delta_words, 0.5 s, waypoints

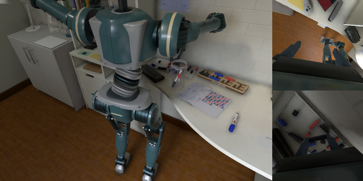R 259 681 1204, -8 98 20, 92 -1 40, 57. L -269 402 1189, 0 100 0, 92 0 -38, 110. Base. Camera 756, -3 63 78, 100 5 0

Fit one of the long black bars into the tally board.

R right 114 down 1 near 59 cw 35 close 10 L right 0 B501500500
